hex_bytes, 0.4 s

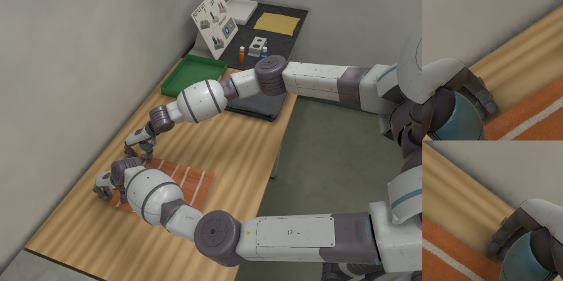R -301 1115 1037, 2 100 -1, -96 2 28, 46, tips 22 25 153, 30 91 154, 6 91 154. L -371 1113 832, 2 100 0, 93 -2 -37, 46, tips 21 -24 153, 29 -91 154, 6 -91 155. Base. Camera 1136, 0 70 71, 100 0 0

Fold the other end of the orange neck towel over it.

7FF8018088008008009D78008008008008008008008008007FF7FD80D8008008009C2800800800800800800800800800800800800
